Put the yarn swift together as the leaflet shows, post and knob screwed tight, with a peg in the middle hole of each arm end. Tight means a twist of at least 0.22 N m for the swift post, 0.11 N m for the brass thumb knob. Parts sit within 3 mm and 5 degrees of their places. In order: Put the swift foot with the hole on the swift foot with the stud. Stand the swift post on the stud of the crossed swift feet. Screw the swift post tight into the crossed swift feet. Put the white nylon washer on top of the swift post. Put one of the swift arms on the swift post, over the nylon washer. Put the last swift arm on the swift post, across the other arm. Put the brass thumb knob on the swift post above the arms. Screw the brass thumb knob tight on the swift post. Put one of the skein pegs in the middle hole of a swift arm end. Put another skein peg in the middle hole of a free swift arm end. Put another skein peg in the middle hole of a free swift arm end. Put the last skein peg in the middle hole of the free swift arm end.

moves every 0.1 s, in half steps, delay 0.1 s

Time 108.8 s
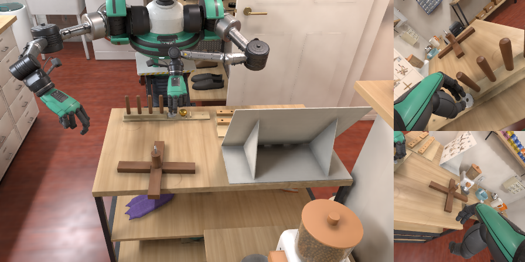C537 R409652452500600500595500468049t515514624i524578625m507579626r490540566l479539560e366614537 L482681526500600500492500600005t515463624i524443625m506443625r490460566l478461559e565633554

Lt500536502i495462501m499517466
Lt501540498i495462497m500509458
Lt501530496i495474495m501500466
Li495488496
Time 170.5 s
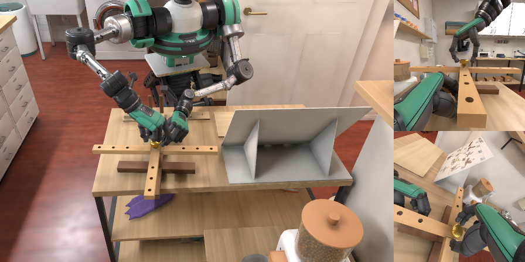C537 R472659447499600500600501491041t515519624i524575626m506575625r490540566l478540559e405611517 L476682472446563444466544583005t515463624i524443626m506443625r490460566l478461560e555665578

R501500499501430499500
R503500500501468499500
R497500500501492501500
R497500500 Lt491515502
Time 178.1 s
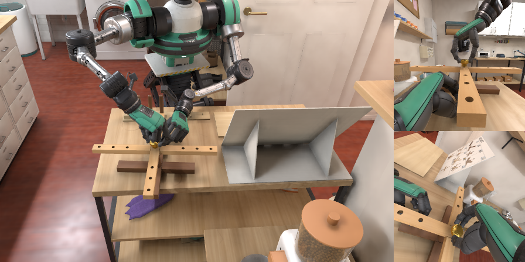C537 R472659447499600501596501472023t515528624i524566625m506567625r490540561l479539556e403612518 L476682472446563444466544583004t516463624i524443626m506443625r490460566l478461560e555665578

R501500499497592500500t502520493i498491497m500489496l500500498e466482523
R501500499499590501500t502516495i499493498m499492497r500501497l500501498
R501500499500590500500t502514496i499494498l500501498
R503500497499592501500t502513497l500501498
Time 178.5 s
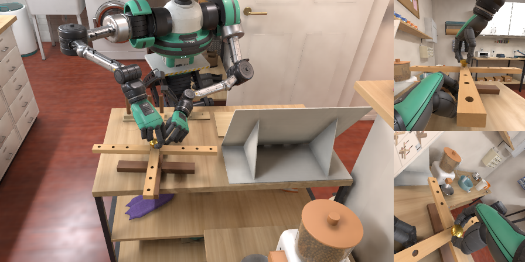C537 R472659447500600500557500418024t515528624i524566625m506568625r490540558l479540553e395609523 L476682472446563444466544583004t516463624i524443626m506443625r490460566l478461560e555665578

R503500497500598503500r500501499
R503500497500604503500t502516495i499493498m500491497l500501499e557480466
R503500497500608503500t502518495i499492498m500490497r499501499
R503500497500608503500t502520494i499491498m500489497r499501499
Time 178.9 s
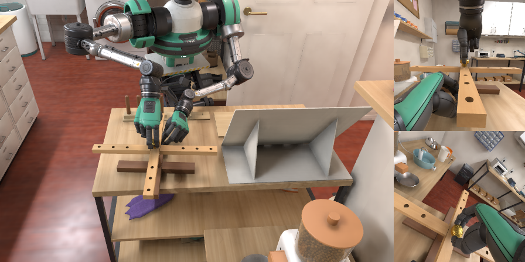C537 R473659447501600500476500403024t515527624i524566625m506567625r490542557l478541551e406606517 L476682472446563444466544583005t516463624i524443626m506443625r490460566l478461560e555664578

R503500497500606503500e594488463 Lt493511502
R503500497500606503500r500501499
R503498497501608504500t503519495
R501498499503600503500t503518495i499493498m500490496
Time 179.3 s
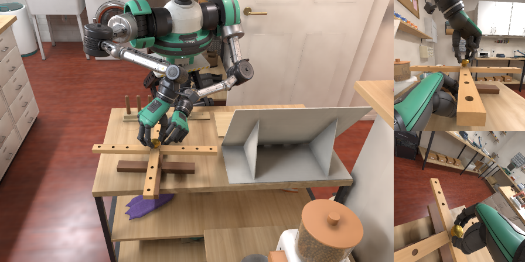C537 R473659446501600499419500441024t514527624i524565625m506567626r490542556l478541551e420605511 L476682472446563444466544583004t516462624i524443626m506443625r490460566l478461560e555665578

R503500500501562501500t504516495i499494498m500491496
Rt504514496m500492497 Lt493512502
Rt504513497i499495499m499492497
Rt504514497i499493499m499491497
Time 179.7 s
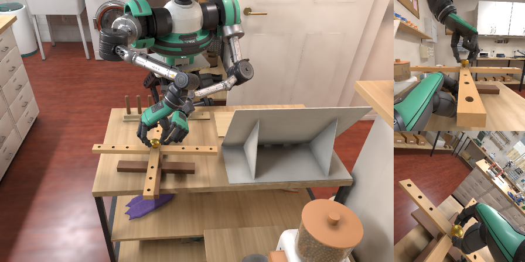C537 R473659446500600499403500475024t514527624i524566625m507568626r490543556l478541551e434607509 L476682472446563444466544583004t516462624i524443626m506443625r490460566l478461560e555665578

Rt502512498i499495499m499493498 Lt493513502
R501500499503498500500t501504499i500498499m500497499
R500500500503486500500t500499500i500500499m501500500
R500500500501450499500t500499500i500501500m501501500e451486508
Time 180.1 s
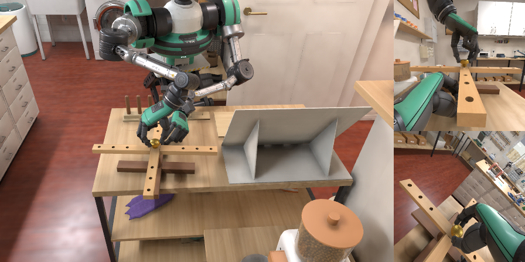C537 R473659446500600500404499473026t514527624i524567625m506568626r490543556l478541551e434607509 L476682472446563444466544583004t516462624i524443626m506443625r490460566l478461560e555665578

R501500501501412499500t500498500i500502500m501502500
R500500503501394499500t499498500i500503500m500503500
R499502501501392499500t499494499i500506500m500505499r500499501l500499501e402498530
R499502501501392499500t500494499i500506500r500497503l500499504
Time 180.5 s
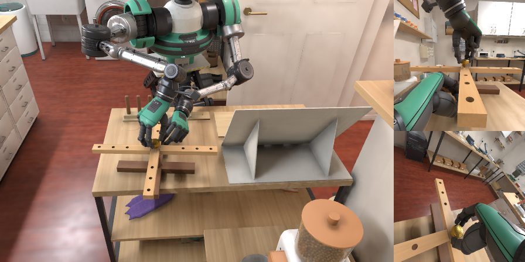C537 R473659447500600500440500420031t514524624i524569625m507571626r490543556l478541551e419605512 L476682472446563444466544583004t516463624i524443626m506443625r490460566l478461560e555665578

R499500501501392499500t501496500r500498506l500499503
R499500501501392499500r500499504l501499506e427516538
R497500500503392497500r500500503l501499504
R497500500501400496500r500500502l501499504
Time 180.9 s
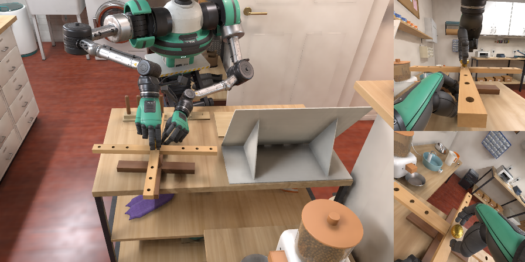C537 R473659447499600501527501404040t515519624i524574625m507575625r490540562l478540557e398608522 L476682472446563444466544583004t516463624i524443626m506443625r490460566l478461560e555665578

R497502497501410496500r500500502l500500502
R499500496500412497500r500500502
R497500497500414497500r500500502l500500501e510504493 Lt493513502
R497500497503412497500r500500502
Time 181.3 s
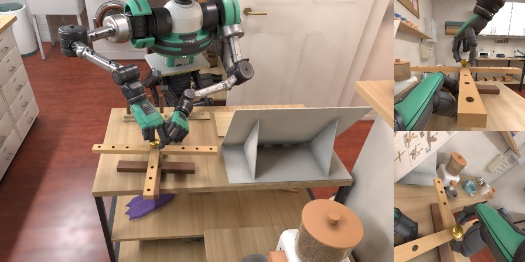C537 R472659447499600499576501435040t515519624i524575625m507575625r490540564l478539559e395610523 L476682472446563444466544583004t516463624i524443626m506443625r490460566l478461560e555665578

R497500497503404497500r500500502e547522468
R500504497503396497500
R500504497501396499500
R500500497501402499500
